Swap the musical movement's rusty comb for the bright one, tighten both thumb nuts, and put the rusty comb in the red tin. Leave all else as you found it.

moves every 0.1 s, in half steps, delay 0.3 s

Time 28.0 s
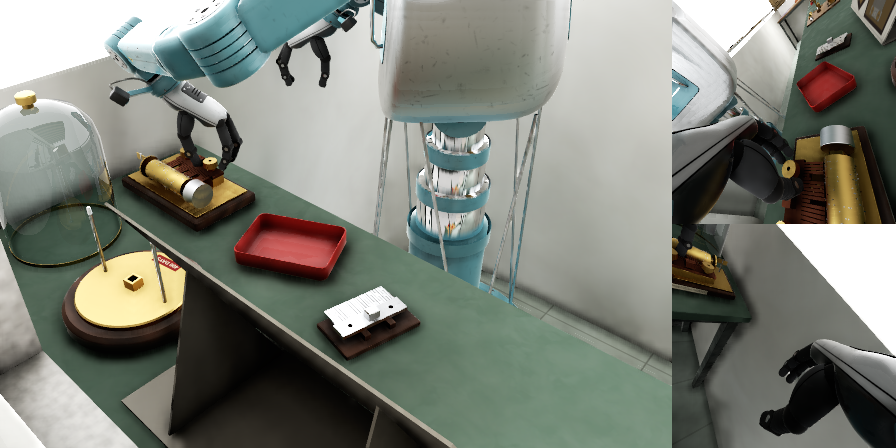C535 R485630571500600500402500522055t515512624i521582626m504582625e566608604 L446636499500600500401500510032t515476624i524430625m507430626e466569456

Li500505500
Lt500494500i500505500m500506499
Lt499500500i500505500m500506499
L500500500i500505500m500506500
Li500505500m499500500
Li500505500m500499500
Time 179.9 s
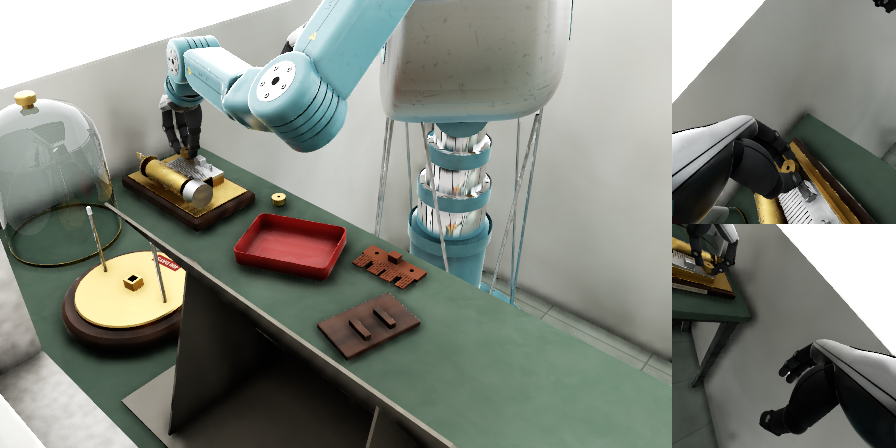C535 R486630572500600500402500522055t515512624i521582626m504582625e566608604 L434636510500600499557499418015t516469624i524439625m506438625e489579432

L499498502501604498500
L499498502500606500500
L500498503500606500500
L500498503500600500500
L502498501500566500500
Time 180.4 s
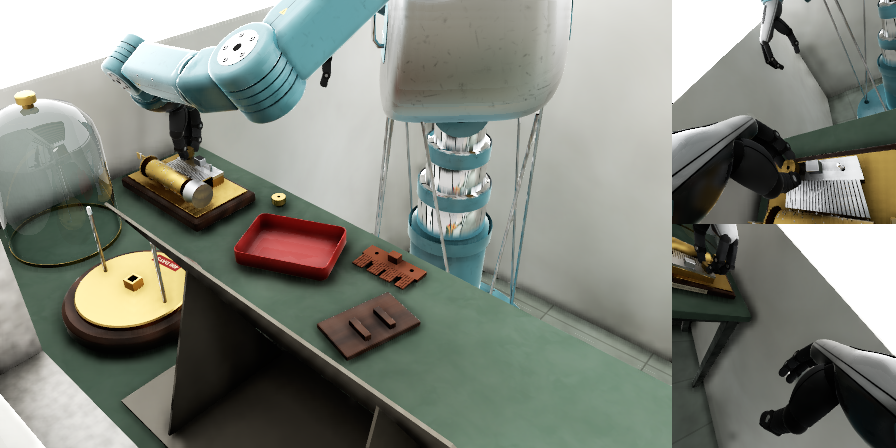C535 R486630572500600500402500522055t515512624i521582626m504582625e566608604 L434636510500600500473500404016t516469624i524439625m506437625e476574442

L502498501499528502500t499482493
hold
hold
L500498503498500499500
hold
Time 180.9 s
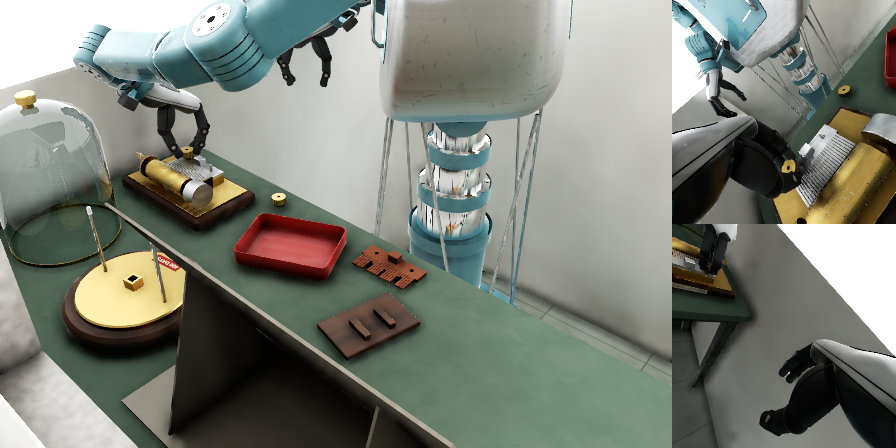C535 R486630572500600500402500522055t515512624i521582626m504582625e566608604 L434636510500600501419500442016t516469624i524439625m506438625e467572459

hold
L502494501t500490497i499504499m500505498
L502490501t500499500i500501500m500501500
L502484501t500501500i500499500m500499500
L500480500500494500500t500501500i500498500m500498500
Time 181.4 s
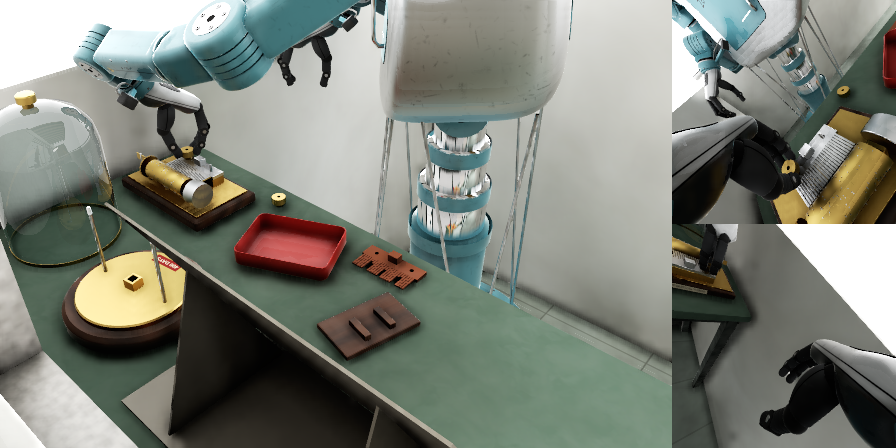C535 R486630572500600500402500522055t515512624i521582626m504582625e566608604 L434636510500600500418500442016t515469624i524439625m506438625e467572460

L500488500500458500500t500501500i500497500m500497500
L498498499500418500500t500505500i500493500m500494500e534508421
L500500497500400500500
L500496497500396500500t500504500i500495500
L501496498500394500500
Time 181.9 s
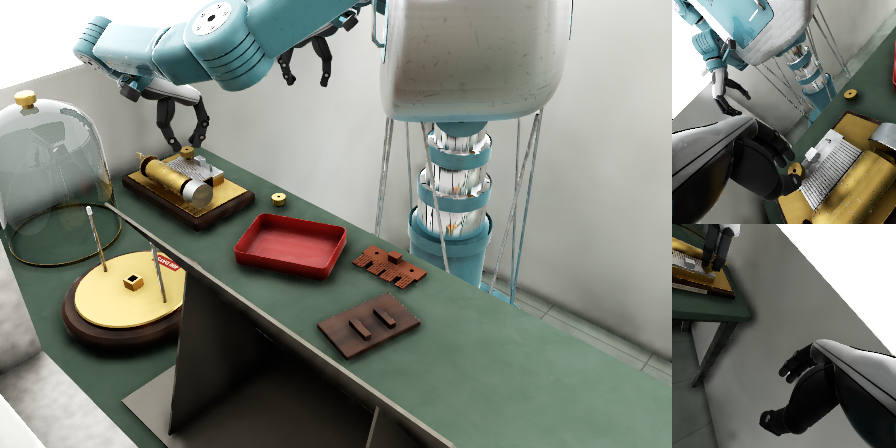C535 R486630572500600500402500522055t515512624i521582626m504582625e566608604 L434633510500600500426500433020t515471624i524437625m506435625e468571456

L500498500502394501500
L502498501502400501500m501499500e554518451
L502496501502404501500e553532472
L500498500502402501500
L498500499502400501500
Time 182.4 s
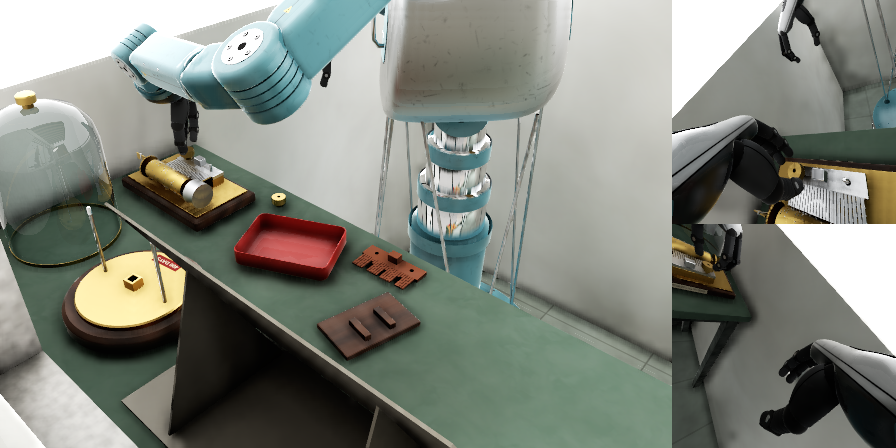C535 R486630572500600500402500522055t515512624i521582626m504582625e566608604 L434633510500600498509498400031t515476624i524430625m506431625e481572435

L500502500502400501500
L499502502500398503500
L499504502499394502500
L500504500499394502500
L500504500497394500500
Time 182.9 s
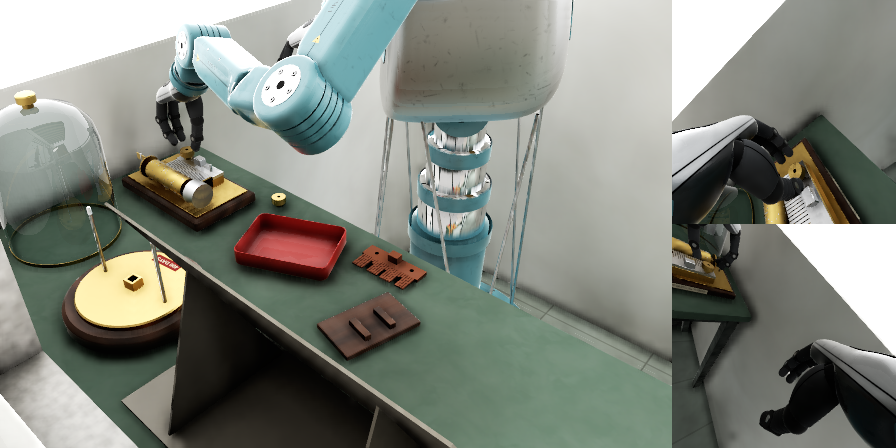C535 R486630572500600500402500522055t515512624i521582626m504582625e566608604 L434632510501600500583499444032t515476624i524430625m507430625e492583434

L500506500498396499500
L502504501498396499500
L502504501497396500500e489516612
L503510502496426499500
L503518502497466498500
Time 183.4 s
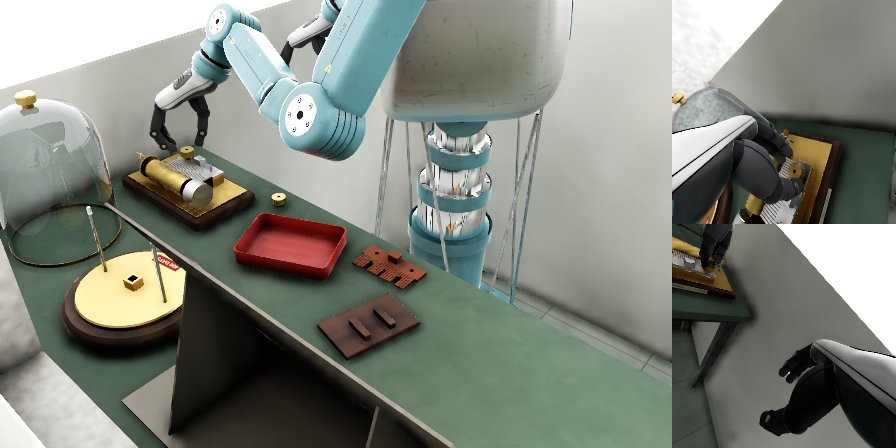C535 R486630572500600500402500522055t515512624i521582626m504582625e566608604 L434633510500600501593500536032t515476624i524430625m507430625e496599457

L502518501498492499500
hold
L500502500
hold
hold
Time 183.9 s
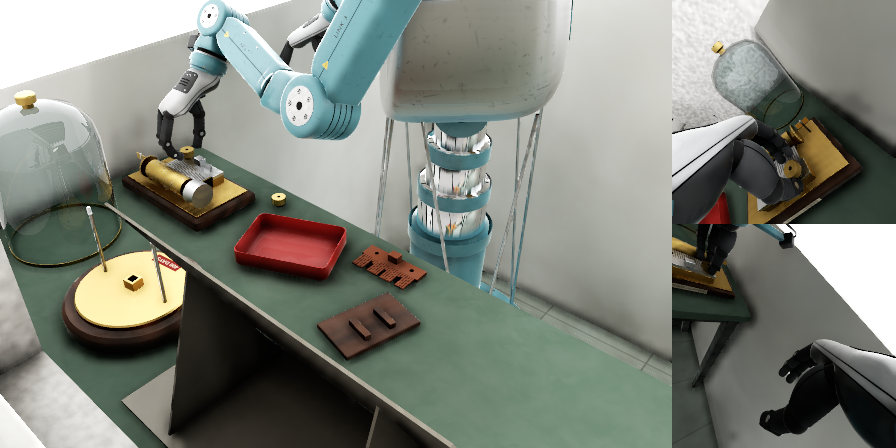C535 R486630572500600500402500522055t515512624i521582626m504582625e566608604 L434636510500600500563500578032t515476624i524430625m507430625e495601474

Lt500496500i500503500m500504500
Lt500495500i500504500m500505500
Li500504500m500505500
Lt500496500i500504500m500505500
Lt500497500i500504500m500505500
Lt500501500i500504500m500505500
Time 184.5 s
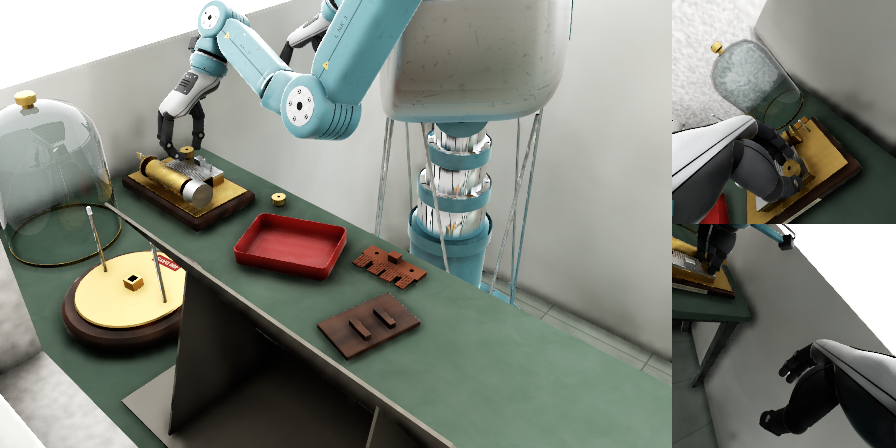C535 R486630572500600500402500522055t515512624i521582626m504582625e566608604 L434636510500600500563500578024t515473624i524433625m507434625e495601474

Li499504500m499500500
Lt500492498i499502499m499504498
Lt501480494i498508497m499509495
Lt502477492i498510496m500511495
L500500500500514500500t502479493
L500500500500554500500
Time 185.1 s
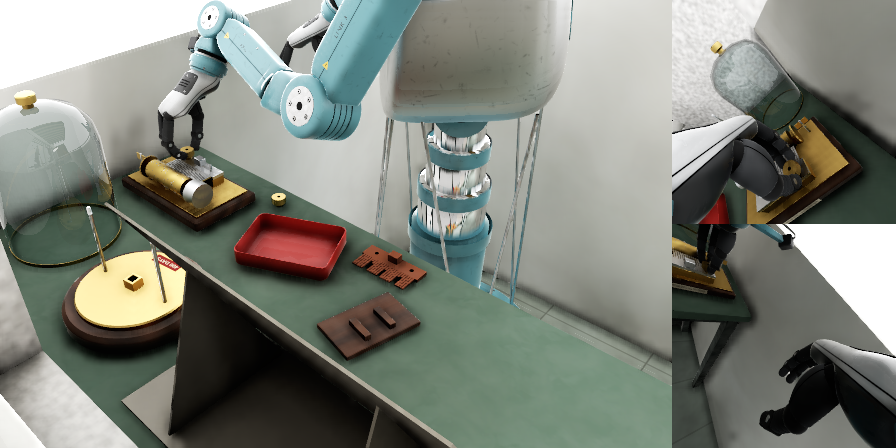C535 R486630572500600500402500522055t515512624i521582626m504582625e566608604 L434636510500600500563500578018t515471624i524437625m506438625e495601474

L500500500500592500500
L500500500500610500500t502477492i498511497m499512496e503474380
L500500500501612498500t502474490i498512496m499513495
L500500500501612498500t503471488i498514495m499514493
L500502500501614498500
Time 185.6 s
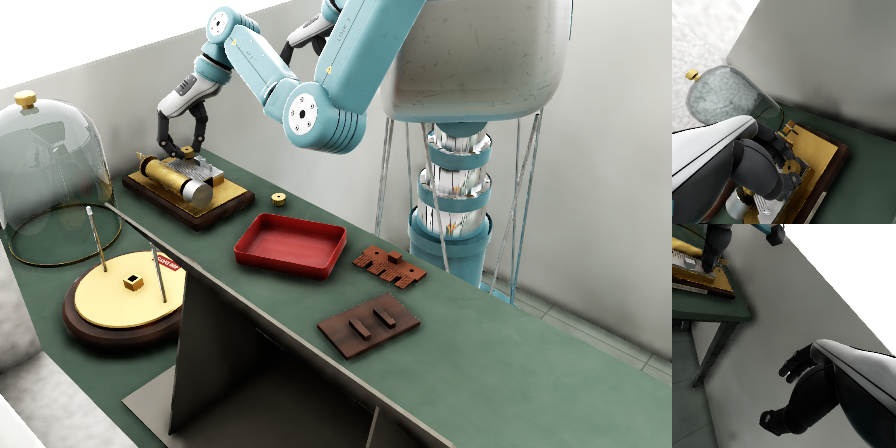C535 R486630572500600500402500522055t515512624i521582626m504582625e566608604 L434636510500600499591500542016t516469624i524438625m506439625e497600463

L502502501501614498500m500514493e471424416
L503502500501610498500
L503500500501600498500
L503502500501592498500e454440485
L500502500501590498500
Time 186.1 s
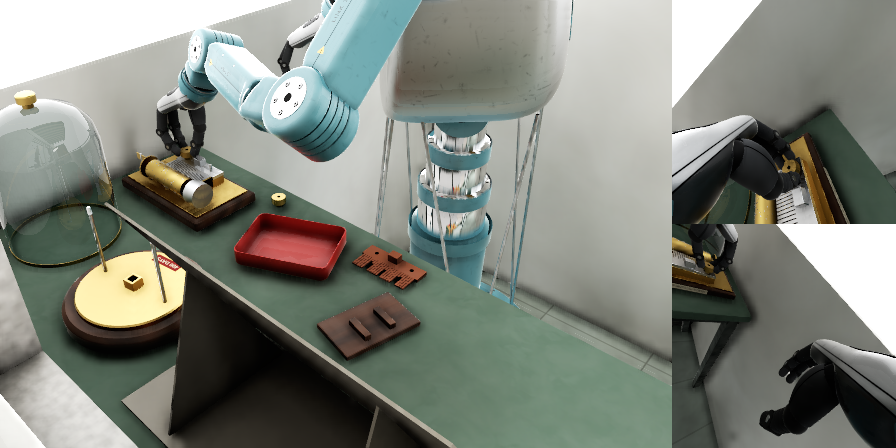C535 R486630572500600500402500522055t515512624i521582626m504582625e566608604 L434636510500600499583499444015t516468624i524439625m506439625e493586436

L500502500501590498500
L502500501500592497500
L504500501500602497500t499472488
L504500501501610498500
L506500499500614500500
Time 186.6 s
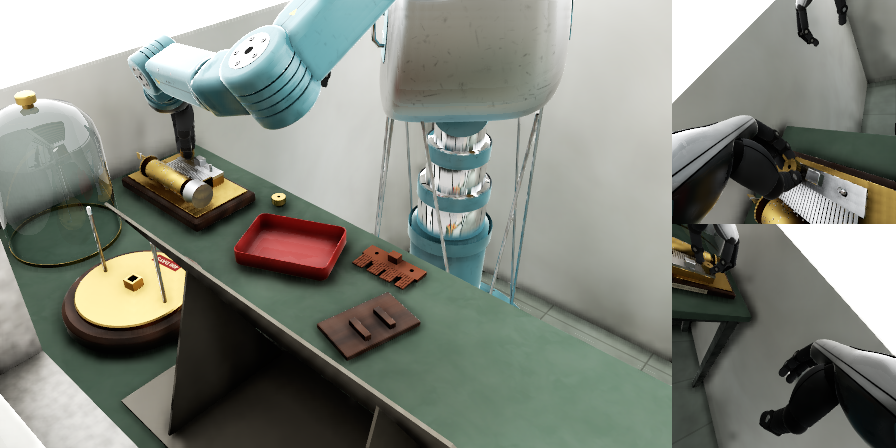C535 R486630572500600500402500522055t515512624i521582626m504582625e566608604 L433636510499600499513500401015t519468624i525438625m506439625e482573433

L506500499500602500500t496473488i497516494
L507498498498562499500
Lt490473489m500510495
hold
Lt488473489
